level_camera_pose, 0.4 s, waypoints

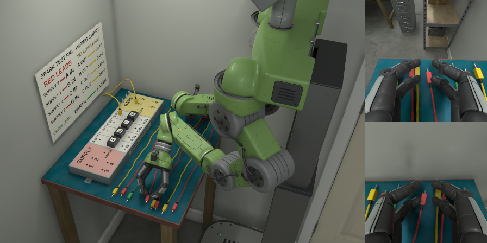R 88 1055 1355, 27 64 72, 93 0 -36, 18, tips 18 -17 146, 18 17 146, -18 18 147, -18 -18 147. L -97 1053 871, -28 65 -71, -93 -1 36, 19, tips 18 17 146, 18 -17 146, -18 -17 147, -18 18 146. Base. Camera 1092, 1 64 77, 100 -2 0
R522764589527564572593500464018t500500500i500500500m500500500r500500500 L476763468472565429407499536019t500500500i500500500m500500500r500500500 B500500500

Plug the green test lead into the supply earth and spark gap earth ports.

R520762592528564572593500464019i500501500m500499500 L472761467473565429407500536019m500499500r500500501
